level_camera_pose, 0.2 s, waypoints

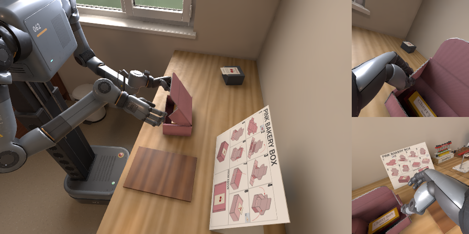R -56 547 530, 61 65 45, 61 -3 -79, 61, tips 17 8 123, 27 85 124, 6 85 124, -16 86 121. L 24 642 771, 76 43 -49, -54 1 -84, 1, tips 16 -37 123, 24 -55 126, 6 -53 124, -13 -48 120. Base. Camera 1605, 3 74 67, 100 -3 0
R486637382561565545561497421061t500500500i500500500m500500500r500500500 L506660443576543451446501416001t500500500i500500500m500500500r500500500 B500500500

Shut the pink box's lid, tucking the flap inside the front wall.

R488622382539581544577498436061i500500499 L506663442575545451445499416000t506474489i498528486m500506497
